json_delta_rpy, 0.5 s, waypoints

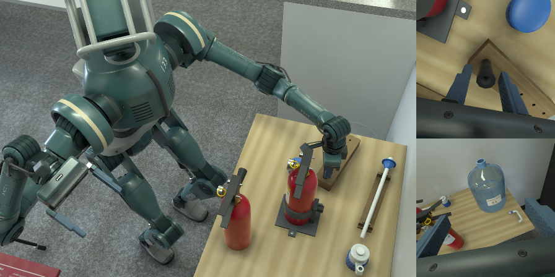R 335 -381 487, 89 10 -44, 10 -99 -2, 110. L 593 244 90, 0 0 -100, -53 85 0, 40. Base. Camera 860 -541 1321, -43 43 -80, 78 62 -9

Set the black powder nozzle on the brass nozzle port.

{"right": {"position": {"x": 0.0, "y": -0.1, "z": 0.0}}, "left": {"position": {"x": 0.5, "y": -0.2, "z": -13.9}, "rotation": {"roll": 0.5, "pitch": 0.1, "yaw": 0.1}}, "base": {"forward": 0.1, "left": -0.3, "turn_left": 0.0}}
